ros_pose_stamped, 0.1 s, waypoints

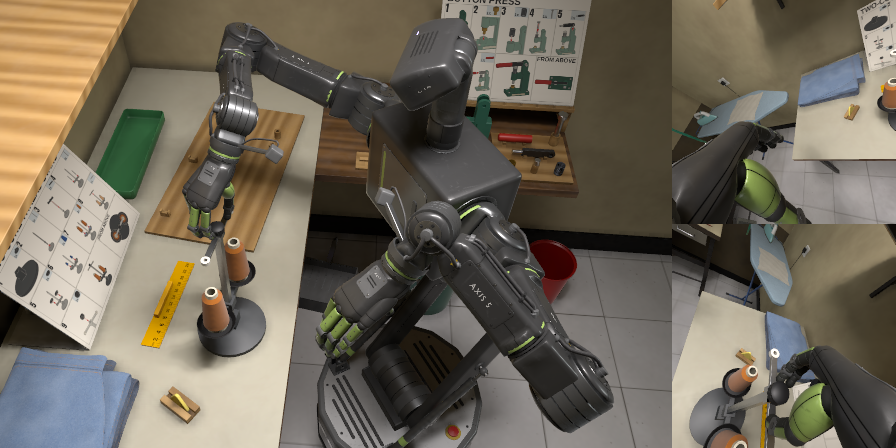R 449 -114 355, 1 -1 -100, 87 48 0, 42, tips 15 18 124, 24 73 125, 6 76 125, -10 40 66, -21 40 59. L 342 258 447, 0 -1 -100, -100 0 0, 96, tips 15 12 123, 21 -106 124, 4 -106 125, -13 -107 122, -28 -104 102. Base. Camera 633 724 1311, -31 -58 -75, -89 45 2
right_pose: {position: {x: 0.4486, y: -0.1144, z: 0.3554}, orientation: {x: 0.508, y: 0.861, z: -0.002, w: 0.006}}
right_gripper: {position: 0.0417}
right_thumb: {thumb_x: 0.0150, thumb_y: 0.0179, thumb_z: 0.1242}
right_index: {index_x: 0.0236, index_y: 0.0731, index_z: 0.1254}
right_middle: {middle_x: 0.0060, middle_y: 0.0759, middle_z: 0.1253}
right_ring: {ring_x: -0.0096, ring_y: 0.0399, ring_z: 0.0660}
right_little: {little_x: -0.0210, little_y: 0.0396, little_z: 0.0594}
left_pose: {position: {x: 0.3421, y: 0.2578, z: 0.4473}, orientation: {x: 0.707, y: -0.707, z: 0.001, w: 0.004}}
left_gripper: {position: 0.0960}
left_thumb: {thumb_x: 0.0151, thumb_y: 0.0120, thumb_z: 0.1231}
left_index: {index_x: 0.0211, index_y: -0.1057, index_z: 0.1242}
left_middle: {middle_x: 0.0040, middle_y: -0.1062, middle_z: 0.1253}
left_ring: {ring_x: -0.0125, ring_y: -0.1069, ring_z: 0.1215}
left_little: {little_x: -0.0281, little_y: -0.1044, little_z: 0.1022}
base: {forward: 0.0000, left: 0.0000, turn_left: 0.000}

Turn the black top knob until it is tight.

right_pose: {position: {x: 0.4550, y: -0.1067, z: 0.3556}, orientation: {x: 0.512, y: 0.859, z: 0.000, w: 0.008}}
right_gripper: {position: 0.0409}
right_thumb: {thumb_x: 0.0148, thumb_y: 0.0179, thumb_z: 0.1243}
right_index: {index_x: 0.0229, index_y: 0.0735, index_z: 0.1251}
right_middle: {middle_x: 0.0065, middle_y: 0.0760, middle_z: 0.1252}
right_ring: {ring_x: -0.0097, ring_y: 0.0398, ring_z: 0.0659}
right_little: {little_x: -0.0207, little_y: 0.0396, little_z: 0.0594}
left_pose: {position: {x: 0.3420, y: 0.2580, z: 0.4473}, orientation: {x: 0.707, y: -0.707, z: 0.000, w: 0.000}}
base: {forward: 0.0001, left: 0.0000, turn_left: 0.000}
